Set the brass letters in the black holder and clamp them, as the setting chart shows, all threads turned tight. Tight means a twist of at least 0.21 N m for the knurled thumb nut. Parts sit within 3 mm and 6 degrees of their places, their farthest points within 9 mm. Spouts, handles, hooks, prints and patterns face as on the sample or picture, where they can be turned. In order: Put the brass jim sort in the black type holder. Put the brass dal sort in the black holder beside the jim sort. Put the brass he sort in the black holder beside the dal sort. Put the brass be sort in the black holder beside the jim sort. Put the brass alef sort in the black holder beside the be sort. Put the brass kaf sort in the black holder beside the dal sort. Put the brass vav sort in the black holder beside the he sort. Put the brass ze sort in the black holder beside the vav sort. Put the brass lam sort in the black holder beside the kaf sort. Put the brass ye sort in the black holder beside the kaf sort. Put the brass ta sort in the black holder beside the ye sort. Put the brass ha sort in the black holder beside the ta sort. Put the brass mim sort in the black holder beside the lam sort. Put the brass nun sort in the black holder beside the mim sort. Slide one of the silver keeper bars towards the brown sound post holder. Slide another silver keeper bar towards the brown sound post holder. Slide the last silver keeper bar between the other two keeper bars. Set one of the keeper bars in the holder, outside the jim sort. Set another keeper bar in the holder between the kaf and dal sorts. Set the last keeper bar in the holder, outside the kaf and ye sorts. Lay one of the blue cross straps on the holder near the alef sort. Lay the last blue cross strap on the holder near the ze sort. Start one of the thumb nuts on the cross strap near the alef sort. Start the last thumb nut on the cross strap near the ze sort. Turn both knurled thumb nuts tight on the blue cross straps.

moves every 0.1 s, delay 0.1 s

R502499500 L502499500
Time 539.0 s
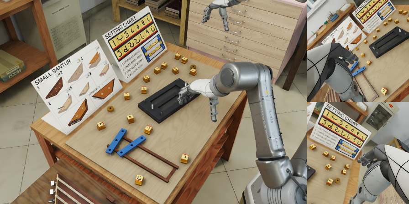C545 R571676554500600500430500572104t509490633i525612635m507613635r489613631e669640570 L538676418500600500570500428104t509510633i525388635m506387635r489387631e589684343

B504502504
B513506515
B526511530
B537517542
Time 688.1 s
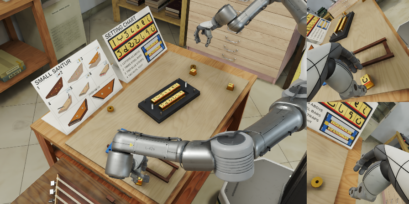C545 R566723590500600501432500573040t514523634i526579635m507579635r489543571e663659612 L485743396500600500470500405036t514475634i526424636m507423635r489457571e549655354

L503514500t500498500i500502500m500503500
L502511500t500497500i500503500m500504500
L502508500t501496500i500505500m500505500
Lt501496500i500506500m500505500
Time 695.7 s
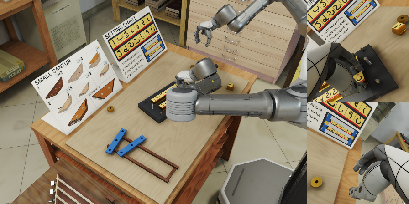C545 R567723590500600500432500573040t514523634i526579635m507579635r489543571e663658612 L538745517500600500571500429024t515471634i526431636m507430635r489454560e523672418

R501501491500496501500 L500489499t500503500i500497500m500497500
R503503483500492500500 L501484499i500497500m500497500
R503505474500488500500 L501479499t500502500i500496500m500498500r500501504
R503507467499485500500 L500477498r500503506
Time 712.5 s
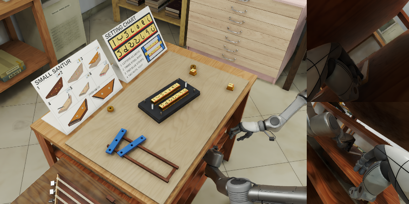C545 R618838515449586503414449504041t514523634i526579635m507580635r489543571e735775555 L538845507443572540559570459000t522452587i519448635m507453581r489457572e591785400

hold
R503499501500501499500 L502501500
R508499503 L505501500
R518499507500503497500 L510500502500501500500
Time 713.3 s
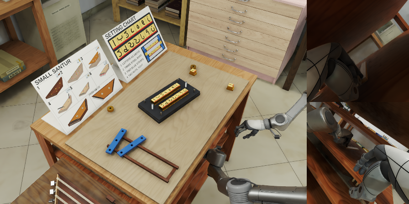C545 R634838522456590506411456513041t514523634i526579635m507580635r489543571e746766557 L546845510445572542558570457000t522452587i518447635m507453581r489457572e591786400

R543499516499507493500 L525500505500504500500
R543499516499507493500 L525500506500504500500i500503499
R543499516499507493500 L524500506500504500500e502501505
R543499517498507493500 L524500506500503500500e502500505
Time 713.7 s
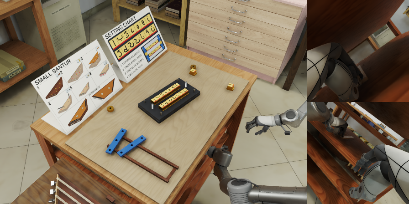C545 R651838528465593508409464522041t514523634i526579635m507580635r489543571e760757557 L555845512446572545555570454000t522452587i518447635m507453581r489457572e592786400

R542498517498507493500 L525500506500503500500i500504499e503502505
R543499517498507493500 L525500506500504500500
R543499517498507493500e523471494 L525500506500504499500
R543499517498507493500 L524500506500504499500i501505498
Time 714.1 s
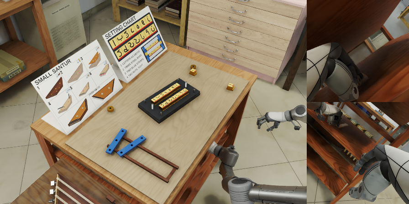C545 R670838536476597508409474532041t514523634i526579635m507580635r489543571e772745555 L565845515449572547552570451000t522452587i518446635m507453581r489457572e592787402

R542498517498508493500 L524500506500504500500i501506498
R543499517497508493500 L524499506500503500500
R541499516497507494500 L524500506500503500500i501505498e505501507
R537499514497506495500 L524500506500504500500i501506498
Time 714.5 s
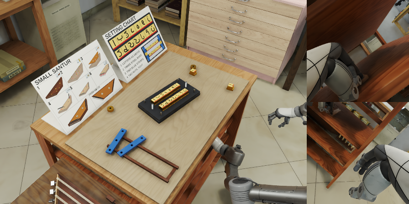C545 R689838543486599506411485543041t514523634i526579635m507580635r489543571e782733550 L576845518451572550550570449000t522452587i518447635m507453581r489457572e594788404

R531499512498505495500 L524500506500504500500i501506498
R521499509499503496500 L524500506500504500500i501507498
R512499505499502498500 L524500506500504499500
L524500506500503499500
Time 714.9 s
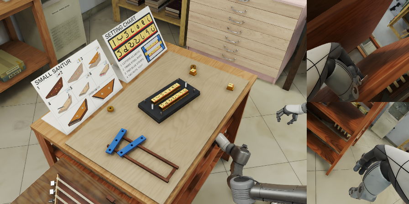C545 R701837548492600504414491550041t514523634i526579635m507580635r489543571e786727547 L587845521454572552547570446000t522452587i519449634m507453581r489457572e596790405

L524501505500503500500e506502508
L522501505500503500500e505501508
R500499499 L518500505500503500500i501505498
L512500503
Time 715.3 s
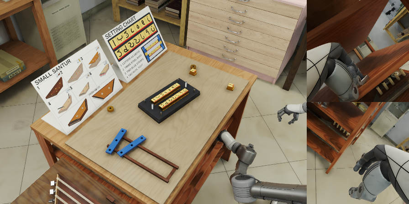C545 R702838548492600504414491550041t514523634i526579635m507580635r489543571e786727547 L596845523456572554545570444000t522452587i519449634m507453581r489457572e598790408

L507500501500501500500i501505498
L503501500
hold
hold
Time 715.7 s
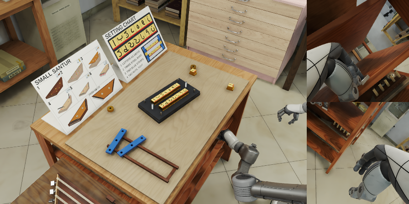C545 R702837548492600504414491550041t514523634i526579635m507580635r489543571e786727547 L598845524457572555544570444000t522452587i519449634m507453581r489457572e598791409

L501501500
L503501500500501500500
L507500501
L510500502500501499500
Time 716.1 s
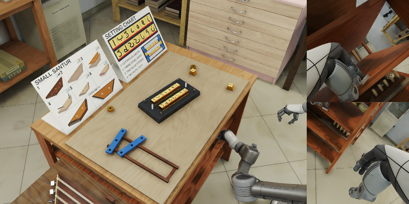C545 R702838548492600504414491550041t514523634i526579635m507580635r489543571e786727547 L599845524457572555544570443000t522452587i519448634m507453581r489457572e599791409

L514500503500502499500
L516500503500502500500
L517500503500502500500e505501507
L516500504500502500500i501506498
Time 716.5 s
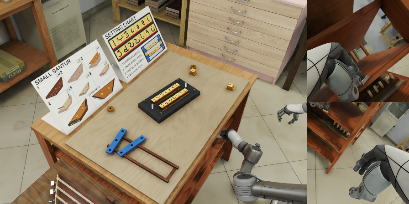C545 R702837548492600504414491550041t514523634i526579635m507580635r489543571e786727547 L606845526459572556543570442000t522452587i519449634m507453581r489457572e601792411

L516500504500502500500
L517500503500502500500
L515500503500502500500
L512500502
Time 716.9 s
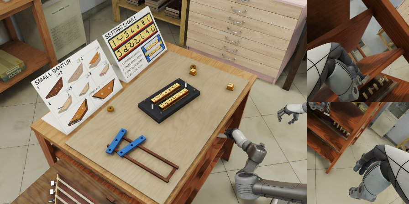C545 R702837548492600504414491550041t514523634i526579635m507580635r489543571e786727547 L612845527460572557541570441000t522452587i519450634m507453581r489457572e603793413

L508500501500501500500
L505500501i500504498
L503498500i500503499
L502494500
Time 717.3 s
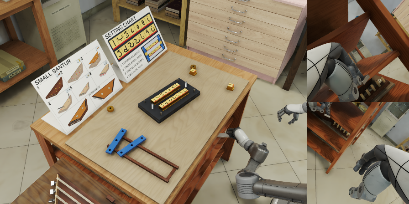C545 R702838548492600504414491550041t514523634i526579635m507580635r489543571e786727547 L615845528461572558541570441000t522453587i519452633m507453581r489457572e604794413

L500488499e495492502
L499483498i500501500
L498483494i500498501
L497486487500501500500
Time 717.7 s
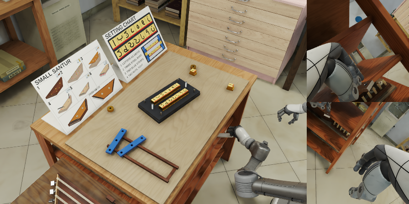C545 R702838548492600504414491550041t514523634i526579635m507580635r489543571e786727546 L615839527461572558541569441000t522453587i519452633m507453581r489457572e601791413

L496488478i500498501
L494490469i499498501e483493477
L493491462500501500500e480491471
L492490458e480491467
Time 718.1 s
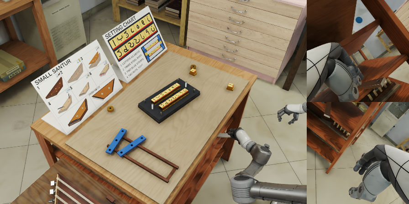C545 R702837548492600504414491550041t514523634i526579635m507580635r489543571e786727546 L612835515462572558540569440000t522452587i519449634m507453581r489457572e593787402

L492491456500501500500e482492464
L492491456500501500500e483490463
L492491456500501501500e485490463
L492490457500501501500e486488462
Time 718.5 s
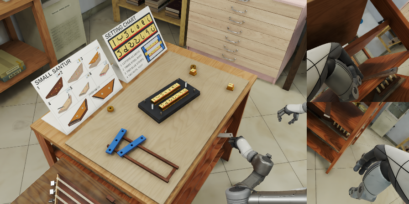C545 R702838548492600504414491550041t514523634i526579635m507580635r489543571e786727547 L609831496463572559539570439000t522452587i519448634m507453581r489457572e585783386

L492491457500501500500e488488461
L492491456500501500500e489485460
L491491456500501500500e491484459
L491491456500501500500e493483458
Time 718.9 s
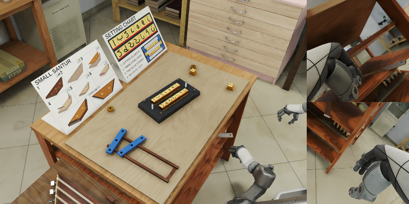C545 R702837548492600504414491550041t514523634i526579635m507580635r489543571e786726547 L605826475464572559537570439000t522452587i519448634m507453581r489457572e581777369

L492491457500501500500e495483458
L492491458500501500500e497481459
L493492462500501500500e499481463
L494494469500501500500e500483469
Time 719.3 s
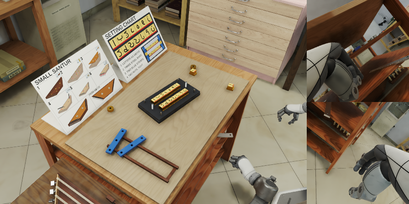C545 R702837548492600504414491550041t514523634i526579635m507580635r489543571e786727547 L602822460465572560536570438000t522452587i519448634m507453581r489457572e579769352

L496496479
L498497488
hold
hold
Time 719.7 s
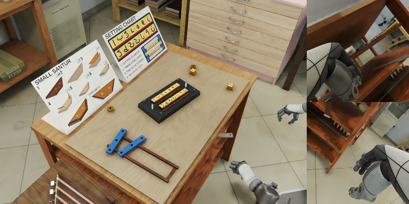C545 R702837548492600504414491550041t514523634i526579635m507580635r489543571e786727547 L601821454465572560536569438000t522452587i519448634m507453581r489457572e580766345

hold
Le504507492
Le513522477
Le522535468
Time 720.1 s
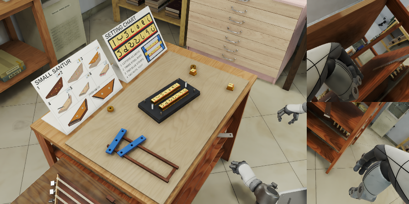C545 R702838548492600504414491550041t514523634i526579635m507580635r489543571e786727547 L601821454465572560536569438000t522452587i519448634m507453581r489457572e582770341

Le527539467
Le530539470
Le534541473
Le538542476
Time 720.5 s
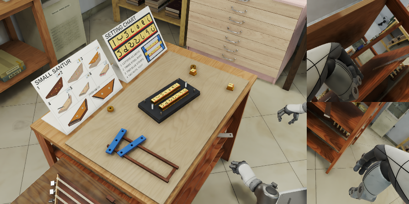C545 R702838548492600504414491550041t514523634i526579635m507580635r489543571e786727547 L601821454465572559536569437000t522452587i519448634m507453581r489457572e595787328

L500500499501500500500e541542480
Le544542485
Le546542489
Le549541494
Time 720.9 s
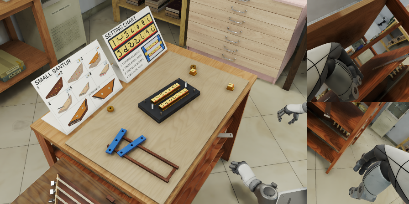C545 R702838548492600504414491550041t514523634i526579635m507580635r489543571e786727547 L601822454465572560536569437000t522452587i519448634m507453581r489457572e613805322

L501499499e551540499
Le551537503
Le550533508
Le549530512
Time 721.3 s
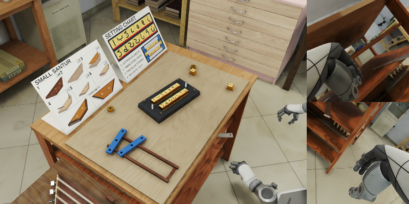C545 R702837548492600504414491550041t514523634i526579635m507580635r489543571e786727547 L601821454466572560536569438000t522452587i519448634m507453581r489457572e634820323

L500500499e547527515
Le545524517
Le543520520
Le542518522
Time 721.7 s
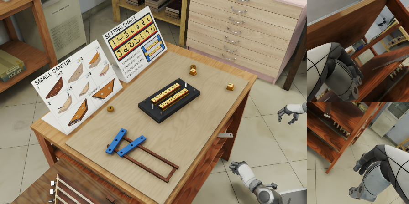C545 R702837548492600504414491550041t514523634i526579635m507580635r489543571e786727547 L601822454466572560536569438000t522452587i519448634m507453581r489457572e653830329

Le533513519
hold
L500499499
hold
